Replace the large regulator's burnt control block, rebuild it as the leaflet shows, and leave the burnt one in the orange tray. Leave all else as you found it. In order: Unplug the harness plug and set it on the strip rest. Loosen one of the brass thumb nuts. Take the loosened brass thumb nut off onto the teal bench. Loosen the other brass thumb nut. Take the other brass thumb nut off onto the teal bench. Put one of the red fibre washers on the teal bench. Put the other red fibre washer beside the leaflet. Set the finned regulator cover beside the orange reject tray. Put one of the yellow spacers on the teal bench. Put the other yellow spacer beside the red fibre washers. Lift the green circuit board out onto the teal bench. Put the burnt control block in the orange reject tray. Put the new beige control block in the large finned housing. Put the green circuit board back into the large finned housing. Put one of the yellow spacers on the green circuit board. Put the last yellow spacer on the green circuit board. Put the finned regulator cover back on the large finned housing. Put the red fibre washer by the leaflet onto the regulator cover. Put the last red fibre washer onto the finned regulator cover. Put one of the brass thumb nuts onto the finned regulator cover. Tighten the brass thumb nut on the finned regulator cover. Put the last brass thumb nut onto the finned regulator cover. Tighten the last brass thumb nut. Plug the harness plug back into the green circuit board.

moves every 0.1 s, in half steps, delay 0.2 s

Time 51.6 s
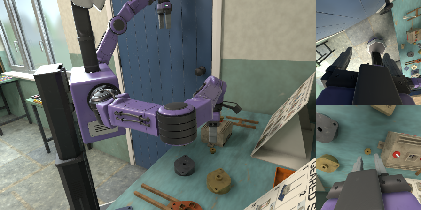C522 R547620438500600500536499593036e506561364 L508516578500600500534500406094e444506547

R517482535500624502500e523472536
R521490544500624500500e526472543
R523496548500624500500e527470549
R522498550500624500500e524468550
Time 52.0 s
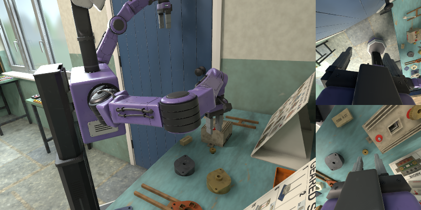C522 R549615442500600500593500536036e509556368 L508516577500600500534500406094e444506547

R522496550500624500500e522468552
R523496548500624498500e520468554
R525496548500624498500e516466555
R523498548500624498500e513466557
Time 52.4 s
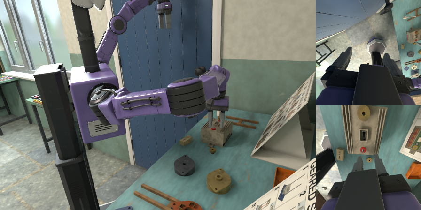C522 R553614452500600500590500456036e514550378 L508516578500600500534500406094e444506547

R522498550502624500500e511468558
R522496550502624498500e508468562
R524496550502624498500e506470564
R522496550500624498500e504470567
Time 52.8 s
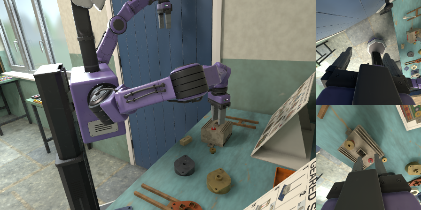C522 R558614461500600499529499404036e517543390 L508516578500600500534500406094e444506547

R523498548500620500500e502474567
R518498539500602500500e499480557
R515498531502576498500
R508498515502542498500
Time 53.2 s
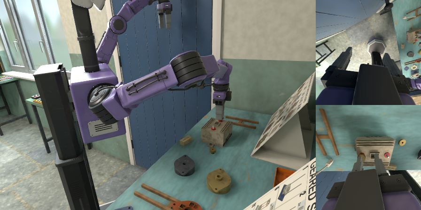C522 R562613471500600499450499414036e518538403 L508516578500600500534500406094e444506547

hold
R500498500500504500500
R500500500
hold
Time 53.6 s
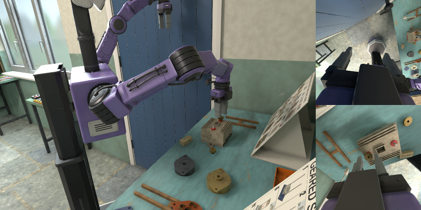C522 R564613475500600500423500436036e518536408 L508516578500600500534500406094e444506547

hold
R500502500500516500500
R500504500500532500500
R500508500500544500500
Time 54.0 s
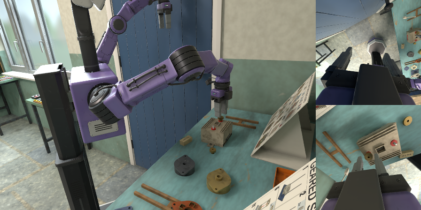C522 R564613475500600500422500437036e518536408 L508516578500600500534500406094e444506547

R500512500500542500500e497496506
R500522500500528500500e502506502
R498526500
R500520500
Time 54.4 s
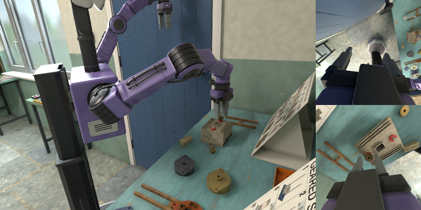C522 R564614475500600500410500457036e517534410 L508516578500600500534500406094e444506547

R500508500
hold
R498500500500500498464
hold
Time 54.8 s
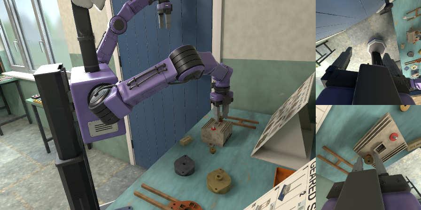C522 R564618475500600500407500462036e518536411 L508516578500600500534500406094e444506547

hold
hold
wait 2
R500500500500452500500
R500500500500402500500e511528481
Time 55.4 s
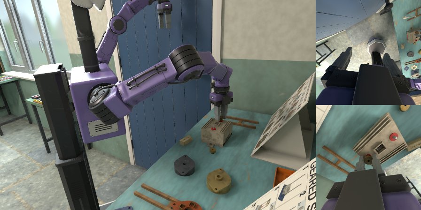C522 R564618475500600500407500462025e518535410 L508516578500600500534500406094e444506547

R500500500500370500500
R500500500500366500500e516540478
R500500500500364500500
R502498500500364500500e513538484
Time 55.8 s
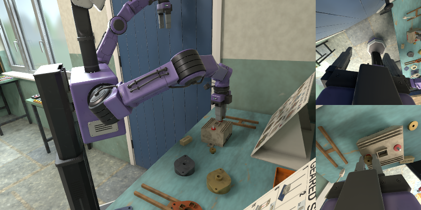C522 R564618475501600500438500422024e519539408 L508516578500600500535500406094e444506547

R502498500500364500500
R502498500500366500500e510538487
R502498500500366500500
R502498500500366500500e507536491
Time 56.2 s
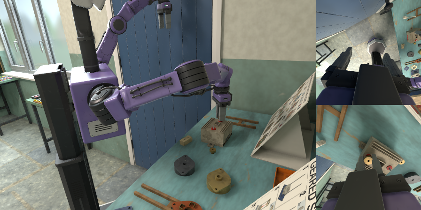C522 R564618475500600500523500403024e521546404 L508516577500600500534500406094e444506547

R502500500500366500500
R500500500500364500500e507534495
R500500500500364500500
R500500500500364500500e505534495
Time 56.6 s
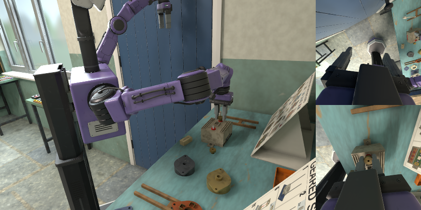C522 R564618475500600500590500456024e523553402 L508516577500600500535500406094e444506547

R500498500500366500500
R500498500500366500500e504534499
R500500500500366500500
R500500500500364500500e502532500
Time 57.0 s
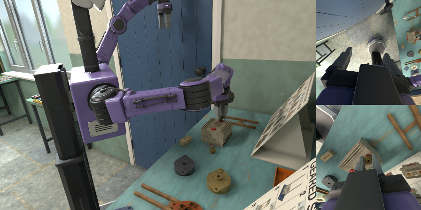C522 R564618475500600500590500543024e524558401 L508516578500600500534500406094e444506547

R500500500500364500500
R500500500500364500500e502532500
R500500500500366500500
R500498500500366500500e500532502
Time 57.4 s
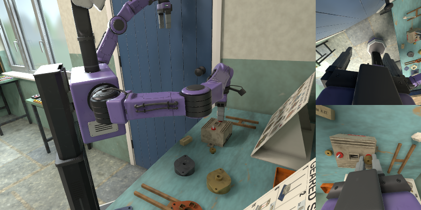C522 R564618475500600500522500597024e524564401 L508516578500600500535500406094e444506547

R500498500500366500500
R500498500500372500500e499530506
R500500500500414500500
hold
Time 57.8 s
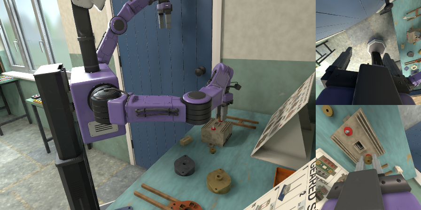C522 R564618475500600500438500579024e524570401 L508516578500600500534500406094e444506547

R500500500500492500500
hold
hold
R500500500500550500514
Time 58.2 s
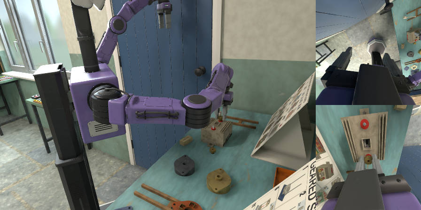C522 R564618475500600500413500550024e524573402 L508516578500600500534500406094e444506547

R500500500500600500508e501478496
R500500500500630500500
R500498500500634500500e501472496
R500498498500634500500
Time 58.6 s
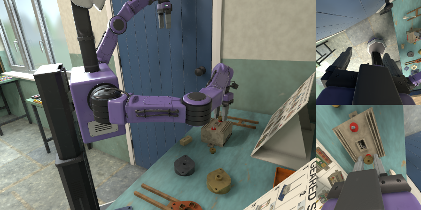C522 R564618475500600500440500580032e524570402 L508516578500600500534500406094e444506547

R500500500500636500500e498474498
R500500500500636500500
R498500500500634500500e498474500
R500498500500634500500
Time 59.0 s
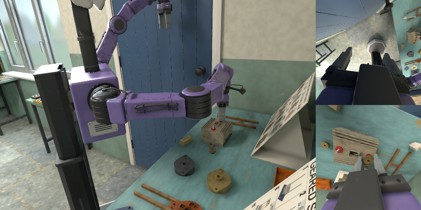C522 R564618475500600500525500597032e524565401 L508516578500600500534500406094e444506547

R500498500500634500500e498472502
R500498500500636500500
R498500500500636500500e496472501
R500500500500634500500
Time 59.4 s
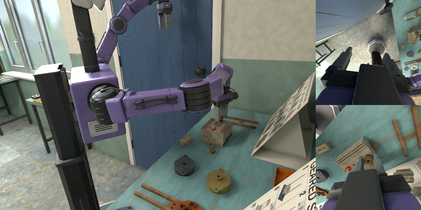C522 R564618475500600500591500541032e524559401 L508516578500600500534500406094e444506547

R500500500500634500500e495472505
R500498500500634500500
R498498500500636500500e494468509
R500498500500636500500
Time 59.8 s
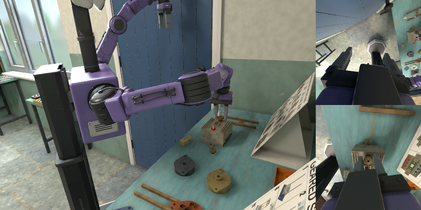C522 R564618475500600500589500454032e523553402 L508516578500600500534500406094e444506547

R500500500502634500500e493470509
R500500500502634500500
R500500500500634500500e490468513
R500498500500636500500
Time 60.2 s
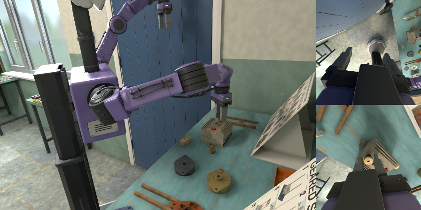C522 R564618475500600500520500402032e521547404 L508516578500600500534500406094e444506547

R500500500500634500500e489468519
R500498500500634500500
R500500500500626500500e487470520
R500498500500586500500
